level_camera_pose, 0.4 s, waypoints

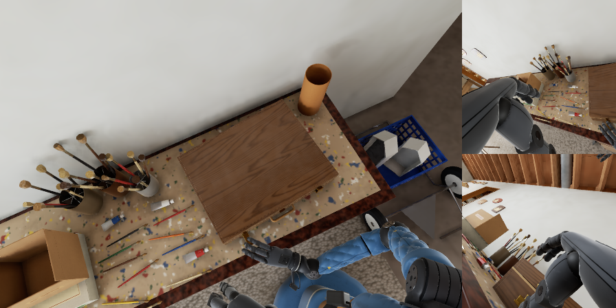R -20 1134 46, -79 43 43, -47 -88 1, 83, tips 17 -3 124, 28 96 125, 6 96 125, -17 96 121. L -17 585 -75, 0 100 0, 93 0 -36, 96, tips 17 13 122, 29 -106 123, 6 -107 125, -18 -107 121. Camera 1944, -9 93 35, 100 9 0
R495784262421543543453412501083t500500500i500500500m500500500r500500500 L496646231500600500593500464096t500500500i500500500m500500500r500500500

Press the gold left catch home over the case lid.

R488786264420544542452412500083
